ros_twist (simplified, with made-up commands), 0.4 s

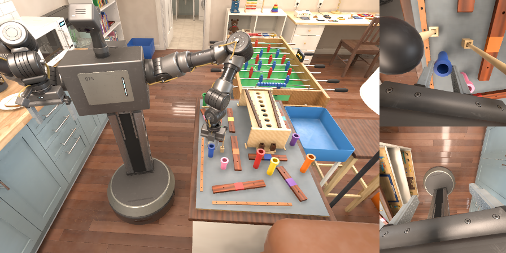R 359 -146 381, 0 0 -100, 0 -100 0, 110. L 334 464 92, 0 -1 -100, 47 88 0, 37. Base. Camera 1014 237 866, -73 12 -67, 17 99 0

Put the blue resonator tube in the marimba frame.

right_twist: {linear: {x: 0.000, y: 0.000, z: 0.000}, angular: {x: 0.00, y: 0.00, z: 0.00}}
right_gripper: {position: 0.110}
left_twist: {linear: {x: 0.001, y: 0.001, z: 0.075}, angular: {x: 0.00, y: 0.00, z: 0.00}}
left_gripper: {position: 0.031}
cmd_vel: {linear: {x: 0.000, y: 0.000}, angular: {z: 0.000}}
